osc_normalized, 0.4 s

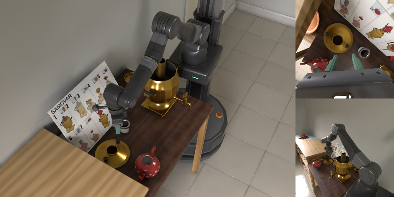R 724 -131 167, 1 0 -100, -80 -60 0, 45. Camera 1564 436 1429, -62 -30 -73, -44 90 0

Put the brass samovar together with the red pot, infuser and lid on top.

[0.093, -0.021, -0.143, 0.000, 0.001, 0.014, -0.40]
